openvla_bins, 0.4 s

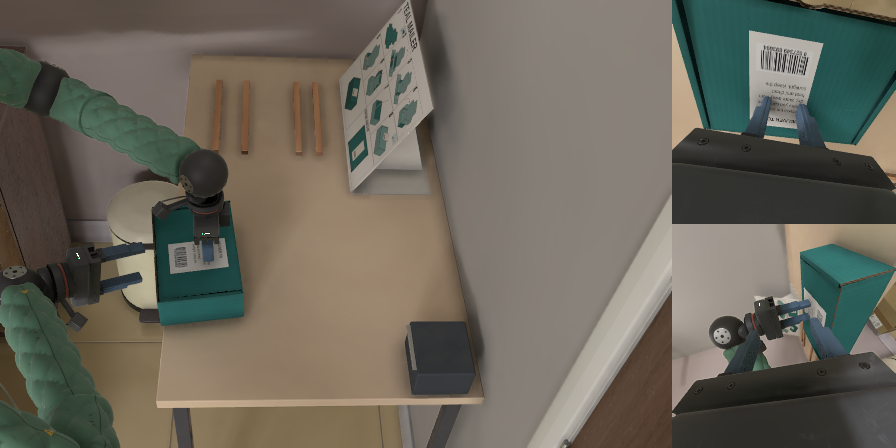R -366 73 1448, 84 -20 51, -23 71 66, 70. L -256 47 1587, -8 66 74, -11 -75 66, 36. Camera 2097, 8 -67 -74

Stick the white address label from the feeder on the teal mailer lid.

129 134 112 128 125 125 162 114 120 117 128 128 128 83
